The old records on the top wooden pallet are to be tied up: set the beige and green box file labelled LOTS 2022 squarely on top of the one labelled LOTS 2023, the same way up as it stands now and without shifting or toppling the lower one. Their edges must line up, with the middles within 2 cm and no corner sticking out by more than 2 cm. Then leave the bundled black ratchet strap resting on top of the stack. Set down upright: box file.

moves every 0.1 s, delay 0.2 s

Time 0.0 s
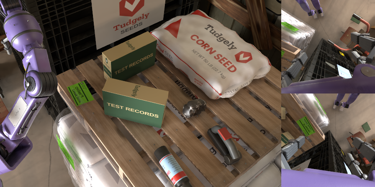C552 R379738492500600500401500515128e413712424 L280733501500600500401500514128e228712450

hold
R506501503501502500500
R516503507503504500500e512510502
R529506511505507500500
R540509516507509500500e523519498
R546509519509511500500e524520497
R548510520509512500500e521518494
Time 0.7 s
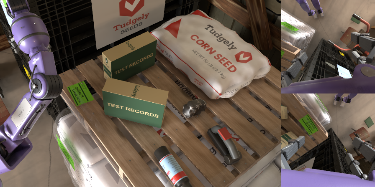C552 R391740497500600507403499524128e421718424 L280733501500600500401500514128e228712450

R548509519509512499500e517514492
R547510520509512498500e513511493
R547510520509511497500
R549510520509511496500
R550509521509511495500e512515501
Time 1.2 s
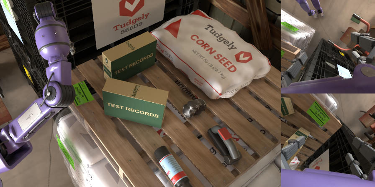C552 R417746508506597523411494545128e430726421 L280733501500600500401500514128e228712450

R549510520508511495500
R548510520508511494500
R548508520508511493500
R548509520507510493500
R549510520507510492500
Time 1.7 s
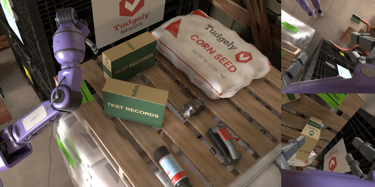C552 R445751519521591535422494562128e434733423 L280732501500600500401500514128e228712450

R549510521506510491500
R549509521506509491500e498502511
R547508520505508490500
R545508518505508490500
R538507516505507492500
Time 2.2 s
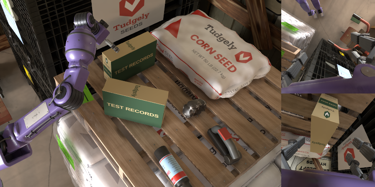C552 R472756530541583538434498575128e434736429 L280733501500600500401500514128e228712450

R529505513503505494500
R517502508502503496500
hold
hold
R499500500
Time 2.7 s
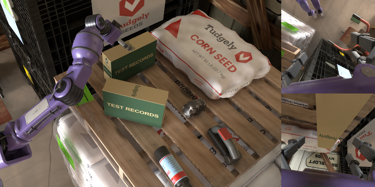C552 R486759536551577538441500580128e433738435 L281733502500600500401500514128e228712450

R500501501500500499500
hold
R501502501
R506508504
R511517507
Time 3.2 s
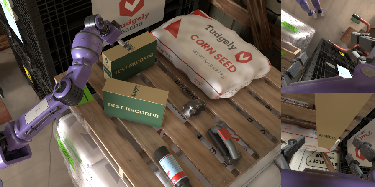C552 R486759536552577538441500580128e433738435 L280733502500600500401500514128e228712450

R515524510
R516527512
R513525510
R509521507
R506517504
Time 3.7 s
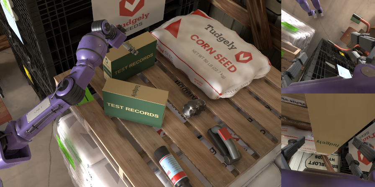C552 R493772541552577538441500580128e434743440 L281733502500600500401500514128e228712450

R504514503
R502508502
R501503501
hold
R500500499500500500460
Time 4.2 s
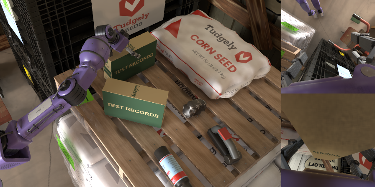C552 R495778543552577538441500580128e435746441 L280733501500600500401500514128e228712450

R500499499500500500460
R500499500500500500460
hold
R500501500500500500460
R500501500500500500463
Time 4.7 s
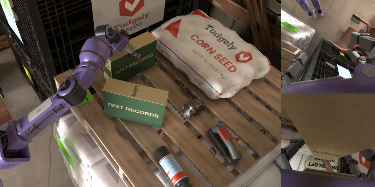C552 R495778542552577538440500580110e435746441 L280733501500600500401500514128e228712450

hold
hold
hold
hold
R500498500
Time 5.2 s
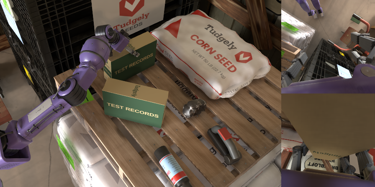C552 R495778542552577538440500580084e435746441 L280733501500600500401500514128e228712450

R500492500
R500484500
R499475500e491491506
R497471499e489489507
R497473499
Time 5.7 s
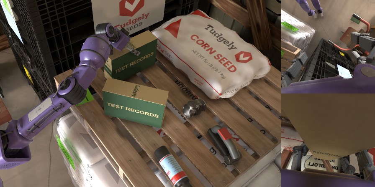C552 R496773543551577538440500580084e433744443 L281732502500600500401500514128e228712450

R498481499
R500492500
R500496500
hold
hold
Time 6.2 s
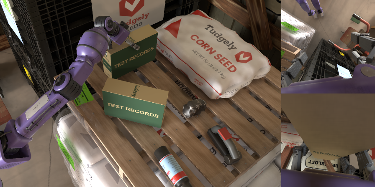C552 R496766543552577538440500580084e430742445 L281733502500600500401500514128e228712450

hold
R498498499
hold
R498498499
hold
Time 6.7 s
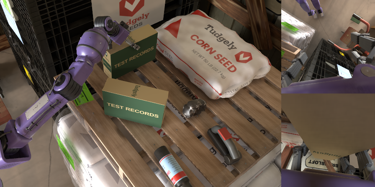C552 R495765543552577538441500580084e430742445 L281733501500600500401500514128e228712450

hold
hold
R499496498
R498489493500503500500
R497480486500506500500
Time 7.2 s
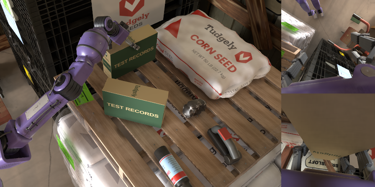C552 R495765542552577538440500580084e430742445 L281733501500600500401500514128e228712450

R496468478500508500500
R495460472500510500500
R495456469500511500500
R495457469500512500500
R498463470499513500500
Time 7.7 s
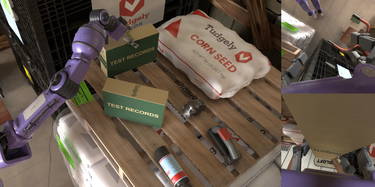C552 R494747530557576530454500589075e427734441 L280732501500600500401500514128e228712450

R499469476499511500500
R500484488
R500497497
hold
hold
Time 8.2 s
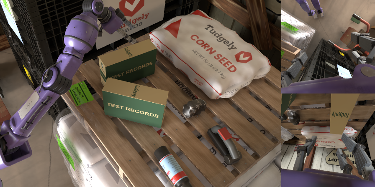C552 R493734520561577521468500595073e422730443 L280733502500600500401500514128e228712450

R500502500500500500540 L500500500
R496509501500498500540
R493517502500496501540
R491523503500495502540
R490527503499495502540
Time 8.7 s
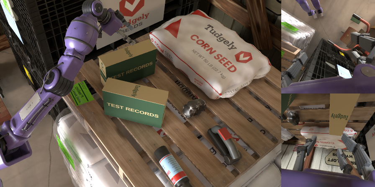C552 R491739521560577522465500594074e426730438 L280733502500600500401500514128e228712450

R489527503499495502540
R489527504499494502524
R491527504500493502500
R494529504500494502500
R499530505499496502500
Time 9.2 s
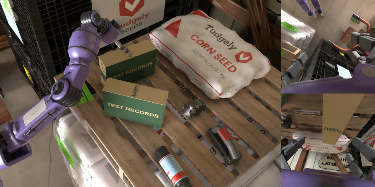C552 R485754523555579527455500589128e434735429 L280733502500600500401500514128e228712450

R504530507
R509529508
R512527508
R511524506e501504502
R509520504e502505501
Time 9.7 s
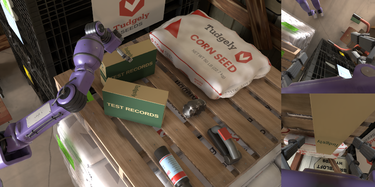C552 R488770527553580528452501588128e438741429 L280733502500600500401500514128e228712450

R506517503e503506501
R505516503e502505501
R503508502
hold
hold
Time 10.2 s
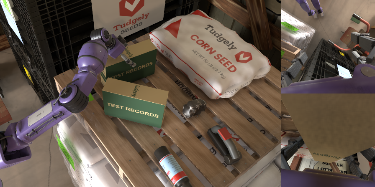C552 R492780529553580528452500588128e438743430 L280733502500600500401500514128e228713450

R500499499500500500460
R500500500500500500460
R500501501500500500460
hold
R500500500500500500460
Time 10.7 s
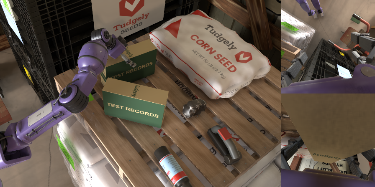C552 R492779529553580529452500588126e438743430 L280733501500600500401500514128e228712450

R500499499500500500460
hold
hold
R500498499
R500493499
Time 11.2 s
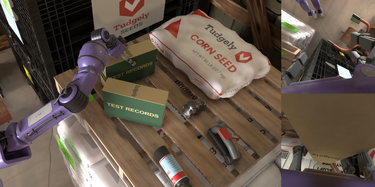C552 R492779529553580529452500588084e438743430 L280733502500600500401500514128e228712450

R500485499
R499475500
R497470500
R496474500501500499500
R498481500
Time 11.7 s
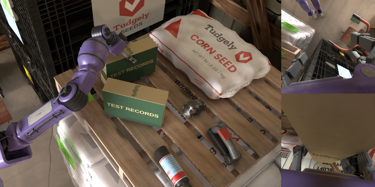C552 R492771528552580528452500588084e437741432 L281733501500600500401500514128e228712450

R500490500
hold
hold
R498497499
hold
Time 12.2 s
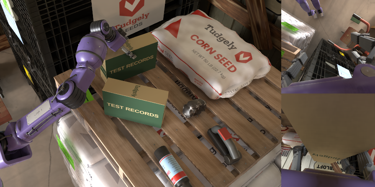C552 R492767529553580529452500588084e436740433 L281733502500600500401500514128e228712450

hold
R497488495500503500500
R495478489500506500500
R491467483500509500500
R489460478500512500500
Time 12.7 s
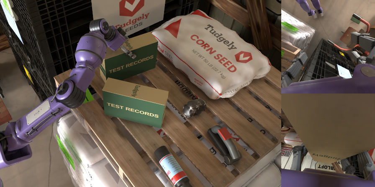C552 R492763527554580526456500590084e434738433 L281733502500600500401500514128e228712450

R488455476500513499500e485481501
R489454476500513499500e482480503
R490453476501513500500e481481508
R490455476500514500500e477484511
R489453476500514499500e473481515
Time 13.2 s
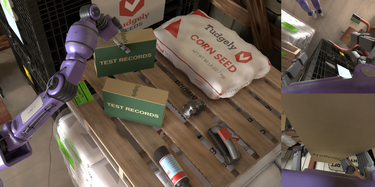C552 R486740514558581512479500598084e426729435 L281733502500600500401500514128e228712450

R489454475500514498500
R495461470500514498500
R503472464500513499500
R515488459500511500500
R523500455500509500500
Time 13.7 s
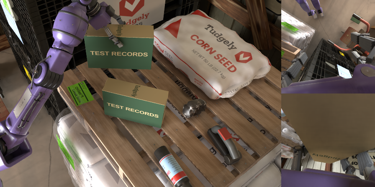C552 R483719498559580497506500600084e414722442 L280733502500600500401500514128e228712450

R526505452500509500500
R523505454500509500500e525511469
R519506458500508500500e525514475
R517508464500507501500e518512477
R513509473500505501500e515512482
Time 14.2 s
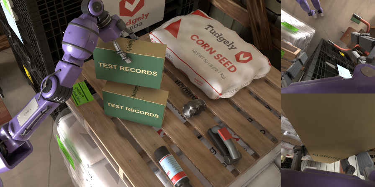C552 R497722473559580486522500597084e428725424 L281733501500600500401500514128e228712450

R508508482e512511483
R503504491e505504490
hold
hold
hold
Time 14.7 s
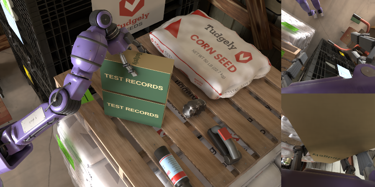C552 R502726464557580484527500596084e433729417 L281733501500600500401500514128e228712450

R498497500
hold
hold
R499497499
hold
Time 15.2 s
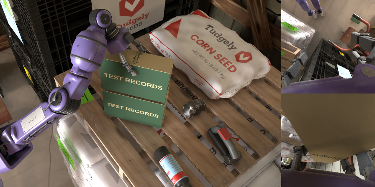C552 R502726464557580484527500596084e433729417 L281733501500600500401500514128e228712450

R498497500
hold
hold
R498501499
R498505499499500500500
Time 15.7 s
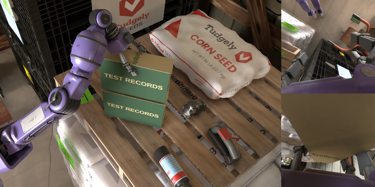C552 R502726464557580484527500596084e433729417 L281733502500600500401500514128e228712450

R499506499
R499507499500500500531
hold
hold
hold
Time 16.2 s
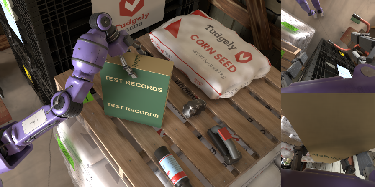C552 R502729464558580484527501596084e436732414 L281733501500600500401500514128e228712450

hold
hold
hold
hold
R500498500500500500513
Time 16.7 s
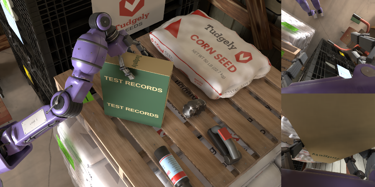C552 R501730464557580483527501596115e436732415 L280733502500600500401500514128e228712450

R498490501500500498500
R495479502499500495500
R492467502499500493500
R490460502498501492500
R491465502498501493500
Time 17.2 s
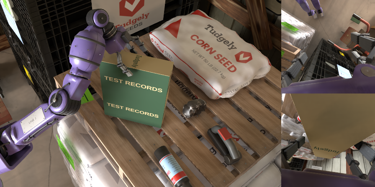C552 R500721465562576483527500596128e432727417 L281733502500600500401500514128e228712450

R494475502499500495500
R499488501499500497500
R501497500
hold
hold
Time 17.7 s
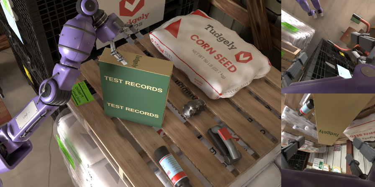C552 R497709465568571480528500596128e426722422 L280733502500600500401500514128e228712450

hold
hold
hold
R501500501
hold
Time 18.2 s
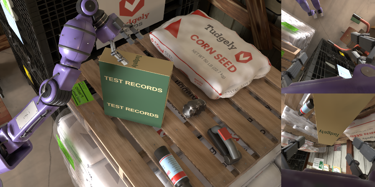C552 R497709465568571480528500596128e426722422 L280733502500600500401500514128e228712450

hold
hold
R508494495505502496500
R518489489510504492500e509506488
R528484481516507488500e514510482
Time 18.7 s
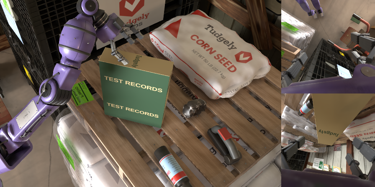C552 R498708465570570482529497596128e426722421 L280733502500600500401500514128e228712450

R536480477520509484500e517514479
R541480474522509482500e521518479
R542482474522510481500e521522480
R544484474523511481500e520525483
R544487473524510482500e519525486
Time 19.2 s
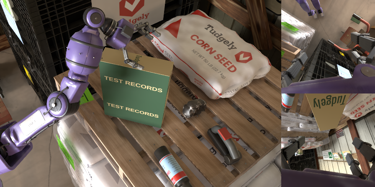C552 R518698452585552492536453581128e435730411 L280733501500600500401500514128e228712450

R543493473526509487500
R542498474529508493500
R541503475531506496500
R540510476532505497500
R542517476532505498500
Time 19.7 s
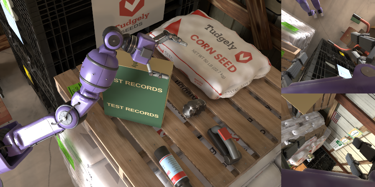C552 R541696438593537500534414538128e441737406 L280733501500600500401500514128e228712450

R542523479531505499500
R540529484531505499500
R538533489532505498500
R535538494529502500500
R531541500525499503500
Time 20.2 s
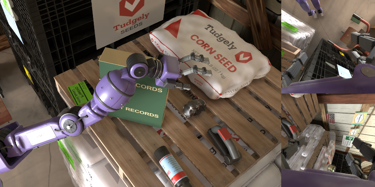C552 R564709428594532512534409478128e445745402 L280733502500600500401500514128e228713450

R527544507522497504500
R523546512520495504500
R519547515519495504500
R516547517518495505500
R512547519519494505500
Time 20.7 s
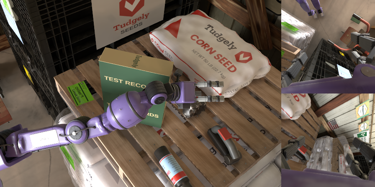C552 R578733432591529529541428444128e449755398 L280733502500600500401500514128e228713450

R508546520520494505500
R503545521520493507500
R498542521519492509500
R494538520517491510500
R491535521515490510500
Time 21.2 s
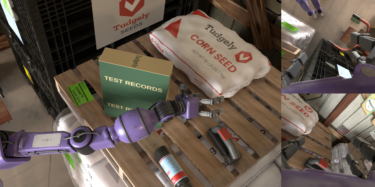C552 R582758443584524549554458427128e451764392 L280733501500600500401500514128e228713450

R488533522514490511500
R484532522515489512500
R483527520514490510500
R485520515511492508500
R490512510507494506500e500501501
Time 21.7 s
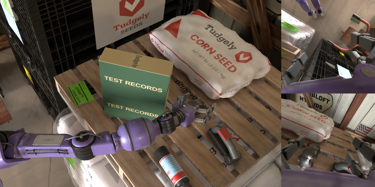C552 R576776454569522569572492431128e452769390 L280733502500600500401500514128e228713450

Re500497502
R498500501
hold
hold
hold
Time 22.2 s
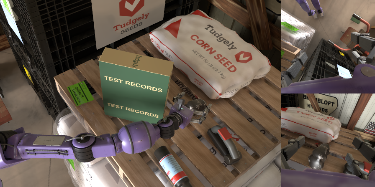C552 R573779457564521574576500435128e452769389 L280733502500600500401500514128e228712450

hold
R501508504500499501500e500494509
R502516507499499501500e501491518
R503521508498500501500
R503525509498499502500
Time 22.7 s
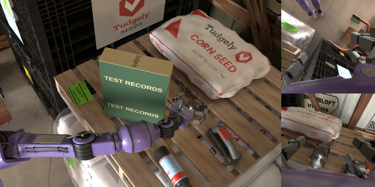C552 R573782458563522575577500436128e452767393 L280733501500600500401500514128e228712450

R502525510498499502500
R502526509
R502524506499500501500
R501522505499500501500
R500519505e502508501
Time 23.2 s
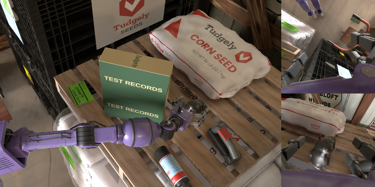C552 R574796463561526575577500437128e454770403 L280733501500600500401500514128e228712450

R500516504500500501500e501508501
R501515501e500507503
R503513502497500499460e501505500
R506511501497500499460e501502500
R507509499497501498460e500500500
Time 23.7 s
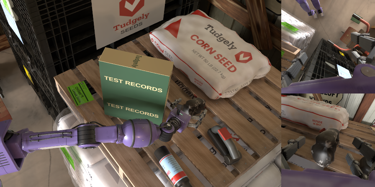C552 R572801465560527575578503437128e454774404 L279733501501600500401501514128e228712450

Re501500500
hold
R505506501498500496460
R503499500500500498464
R500499499
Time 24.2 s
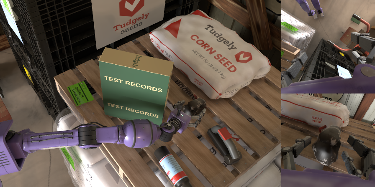C552 R574804465561528574577501437098e454774404 L281733502500600500401500514128e228713450

R500494497
R500485494500500498500
R500476491501501498500
R499470490502501498500
R498469490503501498500
